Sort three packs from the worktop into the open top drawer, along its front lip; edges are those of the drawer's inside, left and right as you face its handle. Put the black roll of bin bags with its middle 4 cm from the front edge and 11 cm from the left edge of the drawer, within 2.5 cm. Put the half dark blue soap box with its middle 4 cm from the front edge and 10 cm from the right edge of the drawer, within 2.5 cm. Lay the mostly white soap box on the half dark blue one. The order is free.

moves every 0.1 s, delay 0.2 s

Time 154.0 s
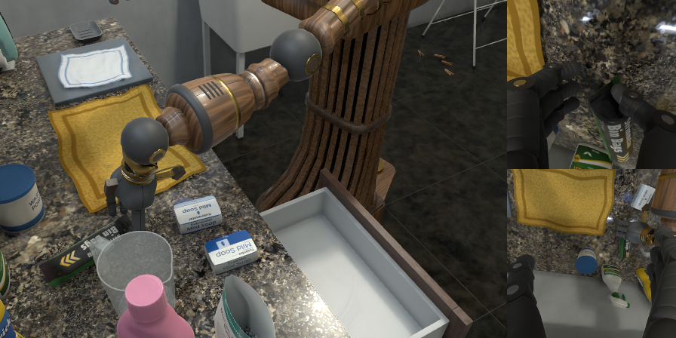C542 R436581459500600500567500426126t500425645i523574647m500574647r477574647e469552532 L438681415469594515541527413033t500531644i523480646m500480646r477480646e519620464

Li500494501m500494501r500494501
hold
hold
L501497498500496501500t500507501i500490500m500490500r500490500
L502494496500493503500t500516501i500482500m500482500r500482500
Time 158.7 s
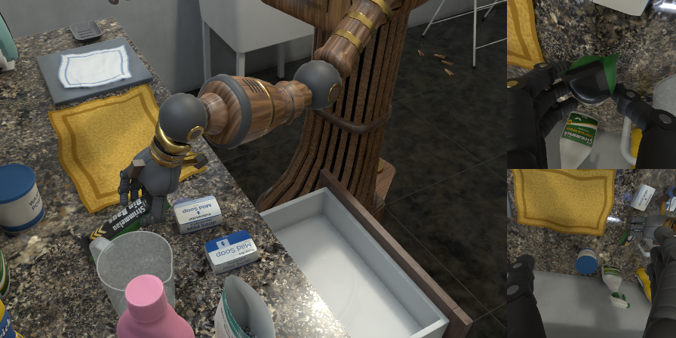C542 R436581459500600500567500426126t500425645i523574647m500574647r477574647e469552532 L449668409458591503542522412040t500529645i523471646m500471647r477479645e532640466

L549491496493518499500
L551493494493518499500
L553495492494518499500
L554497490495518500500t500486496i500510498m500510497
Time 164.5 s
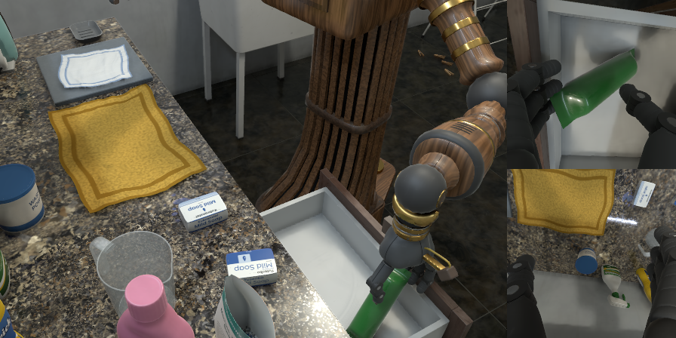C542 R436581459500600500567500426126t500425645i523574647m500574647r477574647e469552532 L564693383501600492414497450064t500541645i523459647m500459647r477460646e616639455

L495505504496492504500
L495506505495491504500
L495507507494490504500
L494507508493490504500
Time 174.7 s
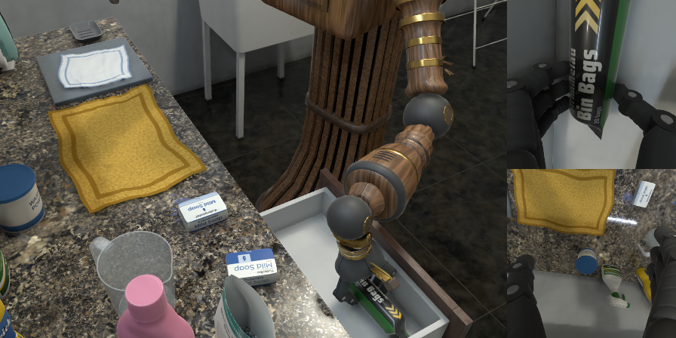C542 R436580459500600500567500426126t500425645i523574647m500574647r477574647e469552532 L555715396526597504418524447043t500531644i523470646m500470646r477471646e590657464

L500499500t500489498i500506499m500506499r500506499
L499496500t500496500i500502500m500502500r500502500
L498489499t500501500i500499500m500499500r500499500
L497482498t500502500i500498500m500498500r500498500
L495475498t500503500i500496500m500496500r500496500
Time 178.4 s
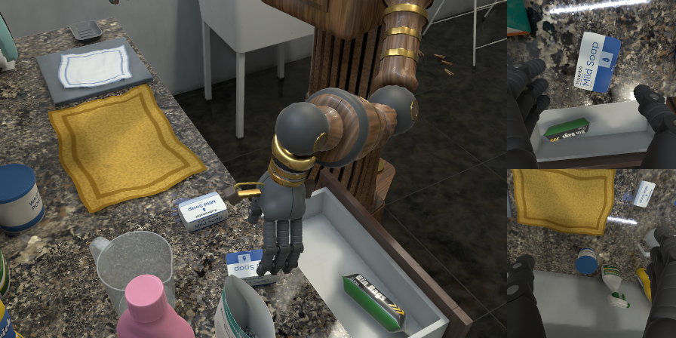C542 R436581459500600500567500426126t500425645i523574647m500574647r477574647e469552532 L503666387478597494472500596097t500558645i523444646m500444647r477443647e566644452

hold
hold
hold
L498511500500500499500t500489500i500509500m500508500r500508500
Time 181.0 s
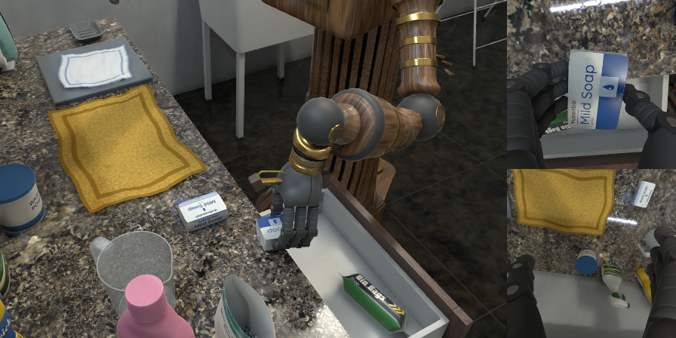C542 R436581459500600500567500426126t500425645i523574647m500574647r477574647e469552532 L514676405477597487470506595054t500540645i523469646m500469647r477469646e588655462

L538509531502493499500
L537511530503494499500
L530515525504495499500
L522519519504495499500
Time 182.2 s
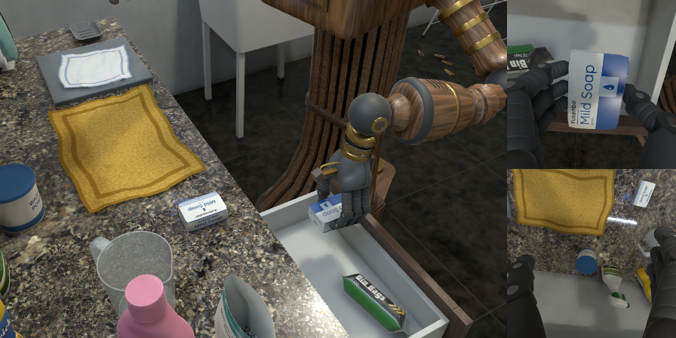C542 R436581459500600500567500426126t500425645i523574647m500574647r477574647e469552532 L541690428482598490452500588054t500540645i523469646m500469647r477469646e630642467

L499531502
L499535502
L500536502
L500532501
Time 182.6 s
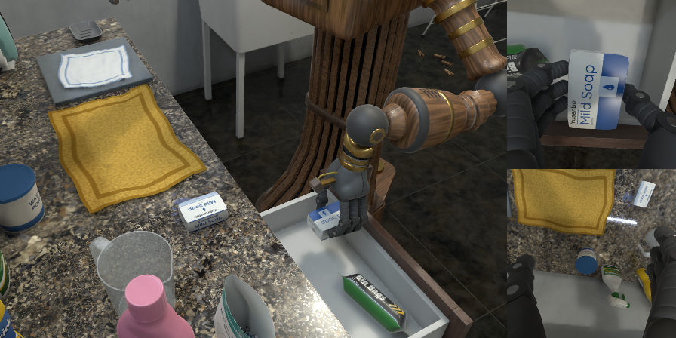C542 R436581459500600500567500426126t500425645i523574647m500574647r477574647e469552532 L540699428482598490452500588054t500540645i523469646m500469647r477469646e627649473

L500525500
L500518500
L500512500
L500507501
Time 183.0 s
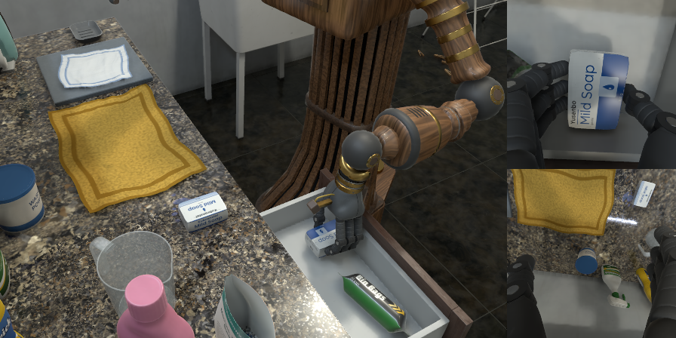C542 R436581459500600500567500426126t500425645i523574647m500574647r477574647e469552532 L540713428482598490452500588054t500540645i523469646m500469647r477469646e622657481

L501503501
hold
hold
hold
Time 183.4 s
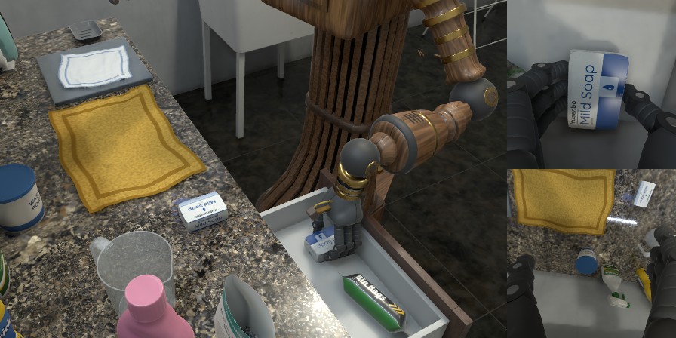C542 R436581459500600500567500426126t500425645i523574647m500574647r477574647e469552532 L540717429482598490452500588054t500540645i523469646m500469647r477469646e621659483

L500501500
L500502500
L501504500
L500505500
L500499500
hold
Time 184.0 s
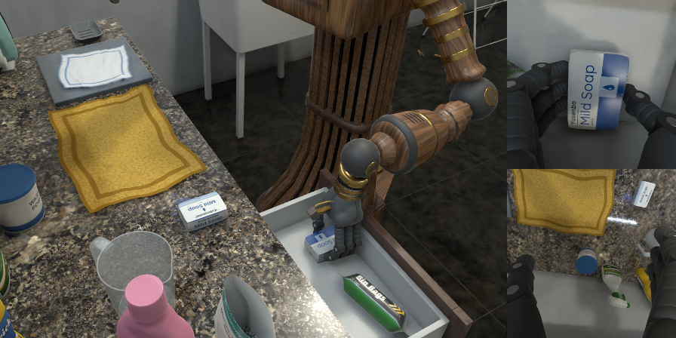C542 R436580459500600500567500426126t500425645i523574647m500574647r477574647e469552532 L540717429482598490452500588054t500540645i523469646m500469647r477469646e621659483

hold
hold
hold
hold
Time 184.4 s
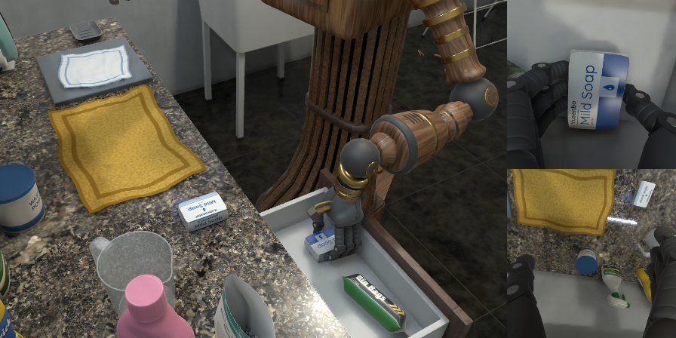C542 R436581459500600500567500426126t500425645i523574647m500574647r477574647e469552532 L540717428482598490452500588054t500541645i523469646m500469647r477469646e621659483

L500499500t500490499i500505499m500505499r500505499
L500497500t500498500i500501500m500501500r500501500
L500495500t500501500i500499500m500499500r500499500
L500491500t500502500i500497500m500497500r500497500
L500484500t500503500i500496500m500496500r500496500
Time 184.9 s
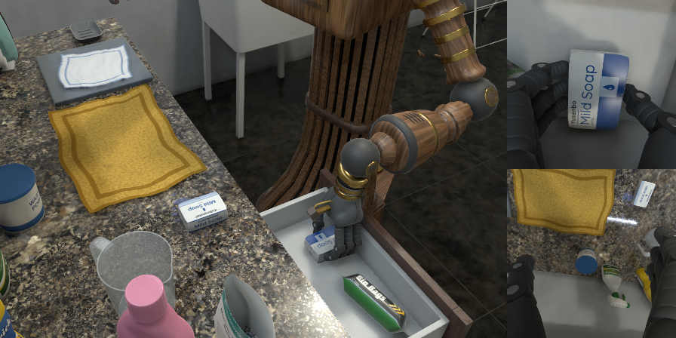C542 R436581459500600500567500426126t500425645i523574647m500574647r477574647e469552532 L540716428482598490452500588055t500541645i523469646m500469647r477469646e621659483

L498476500t500506500i500491500m500491500r500491500
L493473499500500501500t500514500i500483500m500483500r500483500
L487472499500500502500t500516500i500480500m500480500r500480500
L481471499500500502500t500511500i500484500m500484500
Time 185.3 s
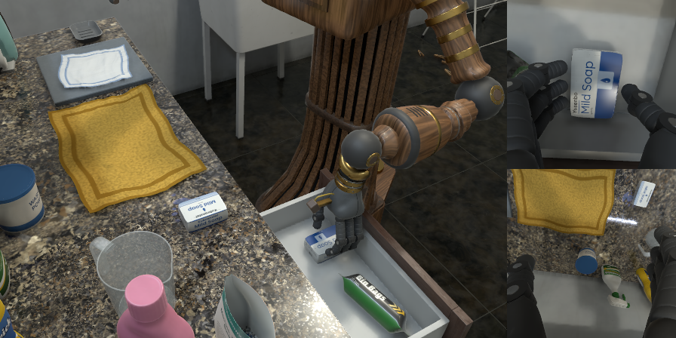C542 R436580459500600500567500426126t500425645i523574647m500574647r477574647e469552532 L540710428482598490452500588062t500544645i523465646m500465647r477464646e623656480

L477471499500499502500t500505500
L472471498499499503500
L468472497499500504500
L466473497500500504500r500499500
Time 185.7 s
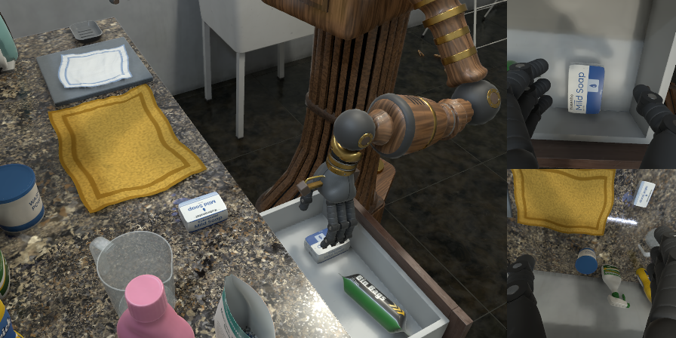C542 R436581459500600500567500426126t500425645i523574647m500574647r477574647e469552532 L532697428479597490452499588095t500557645i523445647m500445647r477446647e618657476

L464474497501500503500
L461475496501501503500
L459476495501501504500
L458478495501501504500
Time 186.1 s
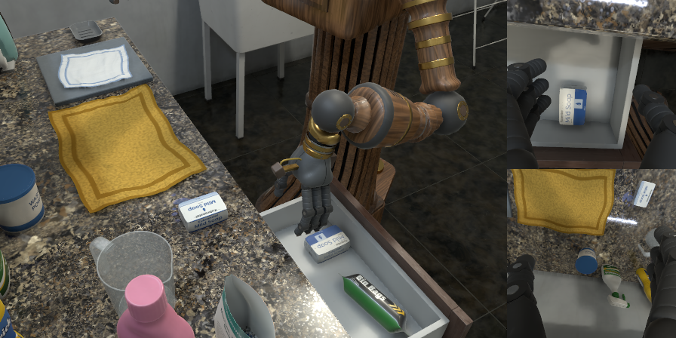C542 R436580459500600500567500426126t500425645i523574647m500574647r477574647e469552532 L517685426474596489452496587095t500557645i523444647m500444647r477444647e600662474

L459480495502501503500
L461482496502501503500
L463483496502501502500
L467484496503501501500
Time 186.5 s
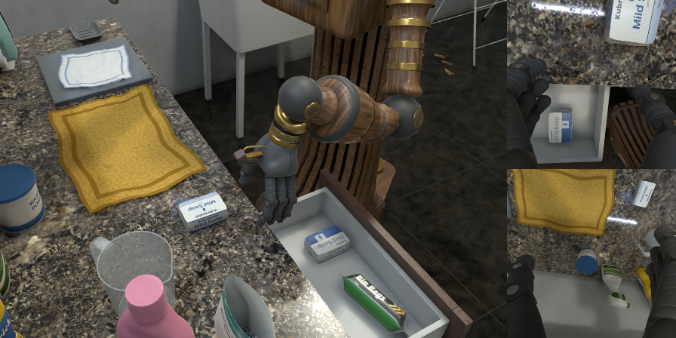C542 R436581459500600500567500426126t500425645i523574647m500574647r477574647e469552532 L499676424469595492453492588095t500557645i523444647m500444647r477444647e576664473

L471486496503501501500
L476488498502501500500
L482490499502501499500
L491494500
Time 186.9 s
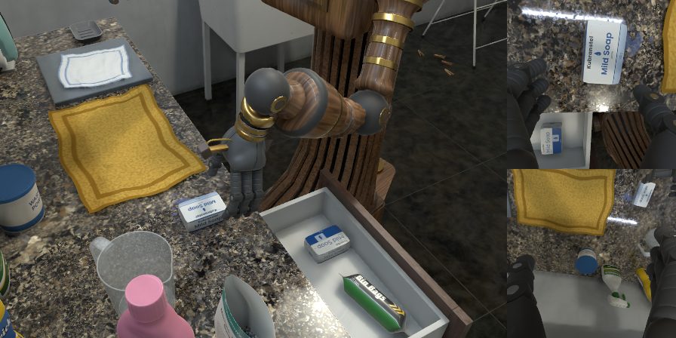C542 R436581459500600500567500426126t500425645i523574647m500574647r477574647e469552532 L486670422467594497455487588095t500557645i523444647m500444647r477444647e558659472

L498497500
hold
hold
L497511500t500496500i500504500m500503500r500504500
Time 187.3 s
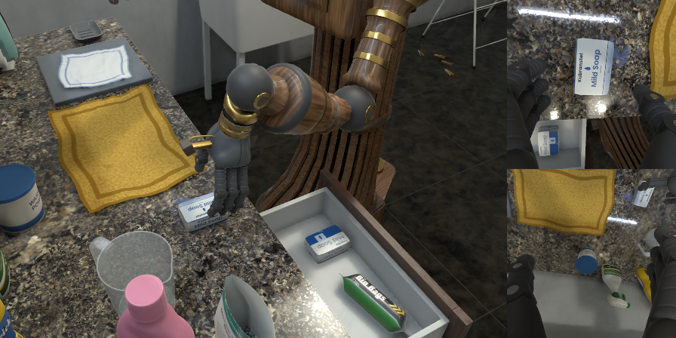C542 R436581459500600500567500426126t500425645i523574647m500574647r477574647e469552532 L479666422468595499456486589095t500557645i523444647m500444647r477444647e552657471

L492522500499500500500t500488500i500512500m500511500r500512500
L490529501499500499500i500512500r500512500
L490531500i500512500m500511500r500512500
L491526500499500500500t500495500i500512500m500511500r500512500
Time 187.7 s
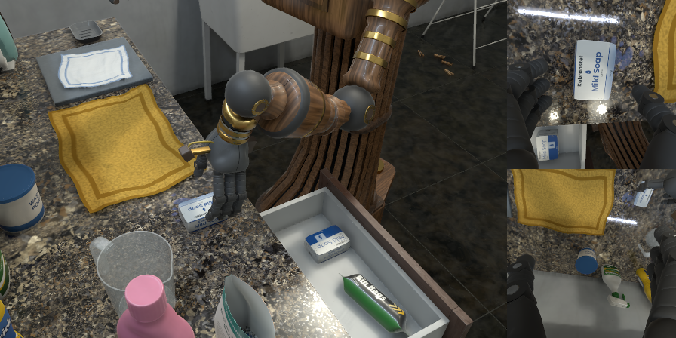C542 R436581459500600500567500426126t500425645i523574647m500574647r477574647e469552532 L478670421467595499456486589093t500556645i523446647m500445647r477446647e552658473

L494517500t500496500i500512500m500511500r500512500
L498508501t500494500i500512500m500512500r500512500
L500502501t500492500i500505500m500506500r500505500
Lt500490500i500505500m500505500r500505500
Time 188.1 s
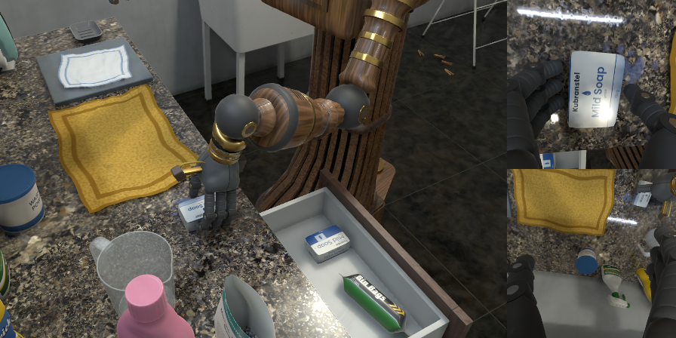C542 R436581459500600500567500426126t500425645i523574647m500574647r477574647e469552532 L474682421468595498456487589067t500546645i523463647m500461647r477463646e550660477

Lt500500499i500501500m500501500r500501500
Lt500495499i500504499m500504499r500504500
Lt500490498i500507498m500507498r500507499
L500499501t500485498i500509498m500508498r500509499
L503490501499500503500t500485498
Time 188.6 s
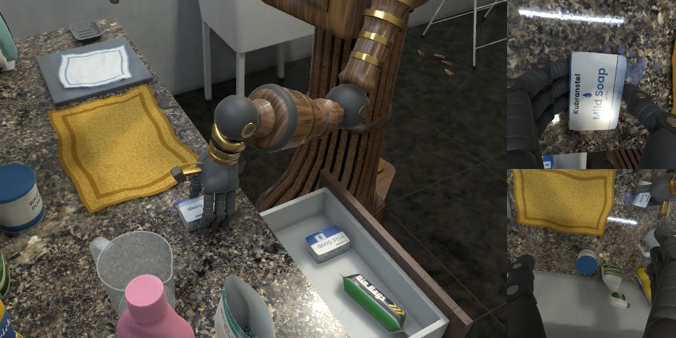C542 R436581459500600500567500426126t500425645i523574647m500574647r477574647e469552532 L474682421468595497456488589057t500542645i523468647m500467647r477466646e550660477

L509481501497500505500t500484498i500509499m500508499r500509499
L526483502497499506500
L543490504498499506500
L552498505500499505500
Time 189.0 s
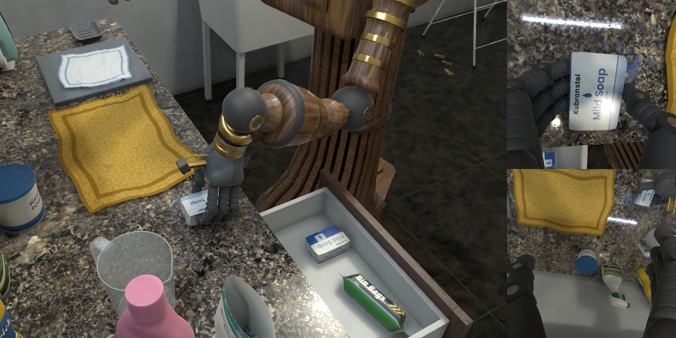C542 R436581459500600500567500426126t500425645i523574647m500574647r477574647e469552532 L475679421465594495456488589055t500541645i523469646m500468646r477468646e553661477

L555502506501500503500
R501499500 L554503506501500502500
R499499501 L552503506501500500500
L549503505502500498500
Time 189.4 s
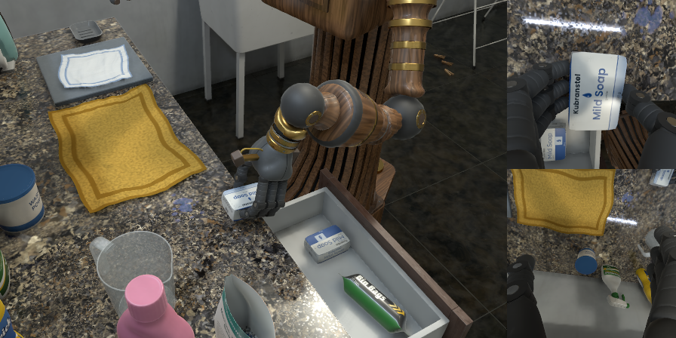C542 R437580458500600500567500426126t500425645i523574647m500574647r477574647e470550532 L499677424458591493456487589055t500541645i523470647m500469647r477468646e580664473

L547503504502499497500
L543503504501499497500
L538503504501500497500
L535503503501500497500
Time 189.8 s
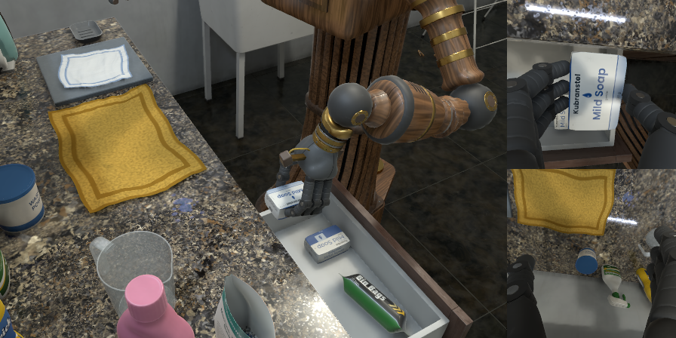C542 R436581459500600500567500426126t500425645i523574647m500574647r477574647e469551532 L518678426460592494455486588055t500541645i523470647m500469647r477468647e613653467

L532508503501500497500
L531517503501500496500
R500500501 L525522503501500496500
L514520503501500498500
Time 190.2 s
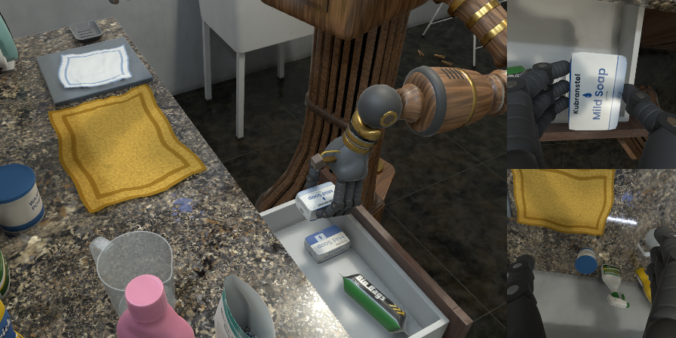C542 R436581458500600500567500426126t500425645i523574647m500574647r477574647e469551532 L535682428465594495454487588055t500541645i523470647m500469647r477468647e634629460

L505514501501500499500
R499501500e499502499
R498502499e502495502 L499502498
Re501497501
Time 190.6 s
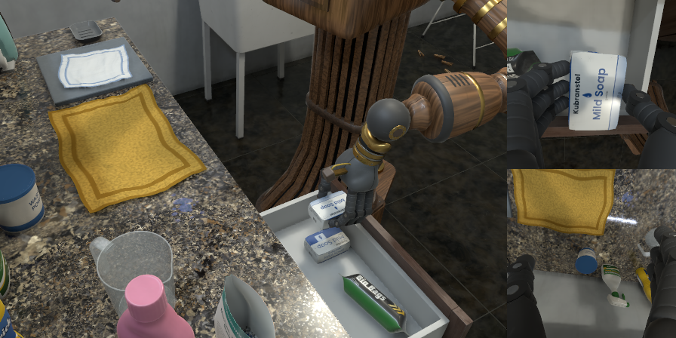C542 R437580459500600500567500426126t500425645i523574647m500574647r477574647e469553532 L540690429468595497453487588055t500541645i523470647m500469647r477468647e638625462

hold
L501504500
R500499501e500501500 L501516500
Re498504499 L500526500
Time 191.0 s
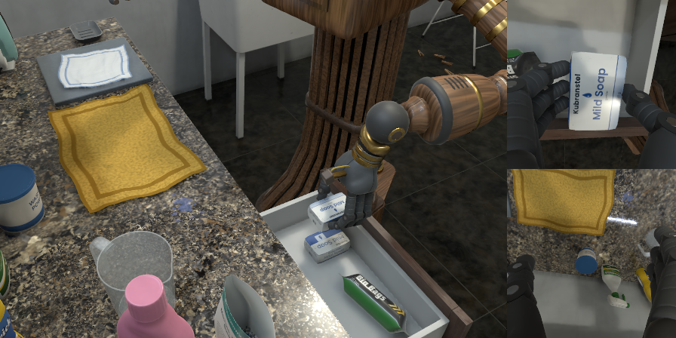C542 R436581458500600500567500426126t500425645i523574647m500574647r477574647e469551532 L540690428468595497453487588055t500541645i523470647m500469647r477468647e638627462

L500531500
L500529500
L501523500
L501516500
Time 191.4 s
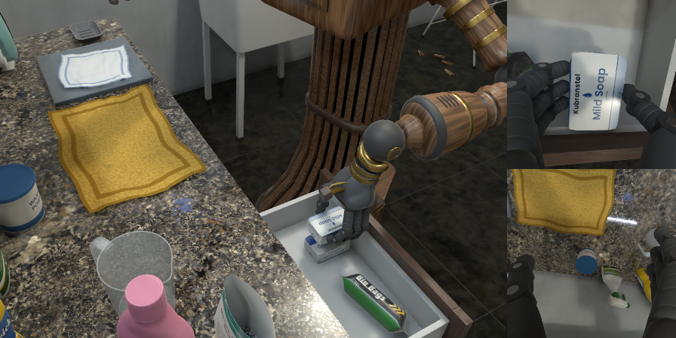C542 R436581458500600500567500426126t500425645i523574647m500574647r477574647e469551532 L540702428468595497453487588055t500541645i523470647m500469647r477468647e635639469

L500510500
L500506500
hold
hold
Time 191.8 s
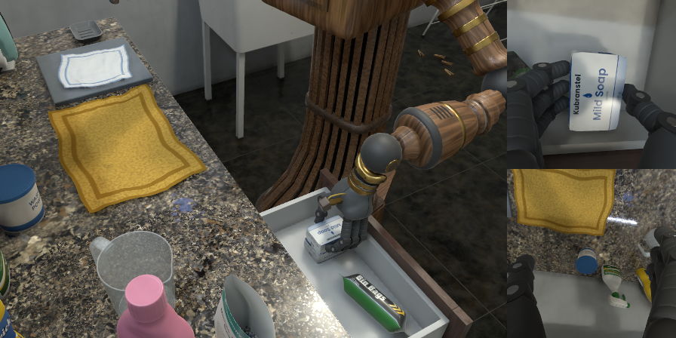C542 R436581459500600500567500426126t500425645i523574647m500574647r477574647e469551532 L540708428468595497454487588055t500541645i523470647m500469647r477468646e632646474

hold
L500502500t500488499i500507499m500506499r500507499
L500501500t500496500i500502500m500502500r500502500
L500498500t500501500i500499500m500499500r500499500
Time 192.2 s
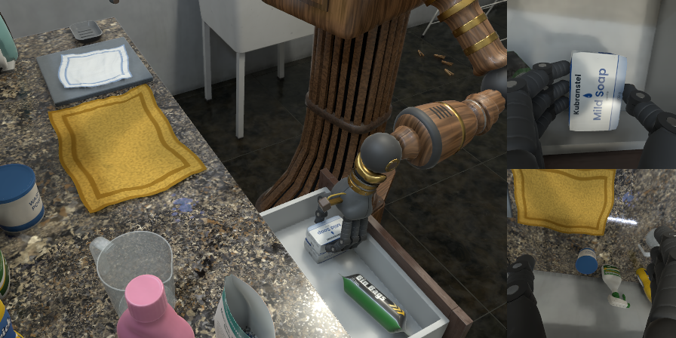C542 R436580459500600500567500426126t500425645i523574647m500574647r477574647e469551532 L540708428468595496454488588055t500541645i523470646m500469646r477468646e632646474

L500494500t500502500i500498500m500498500r500498500
L500485500t500503500i500497500m500496500r500497500
L500475500t500504500i500496500m500496500r500496500
L499468500t500512500i500483500m500485500r500485500
L497466499t500516500i500476500m500477500r500478500
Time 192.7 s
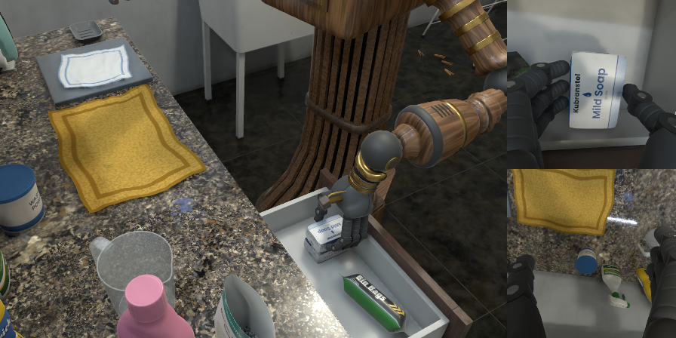C542 R436581458500600500567500426126t500425645i523574647m500574647r477574647e469551532 L540707428468595497453487588058t500543645i523468647m500467647r477466646e633643472

L495465497499500501500t500525500i500475500m500472500r500477500
L494465496498500501500t500523500i500471500m500472500r500472500
L492466496496500502500m500482500
L490467496495500503500m500489499r500487499
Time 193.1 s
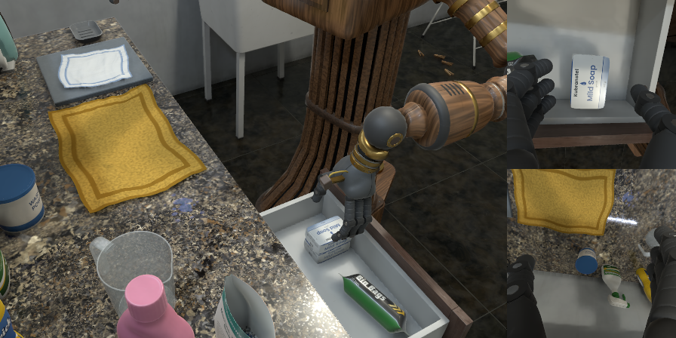C542 R436581459500600500567500426126t500425645i523574647m500574647r477574647e469551532 L539691427468595496453488588095t500558646i523447647m500446647r477447647e637630463

L489469496495500503500t500504499i500497499
L489473495495500503500
L490478495496500503500
L493484496497500502500
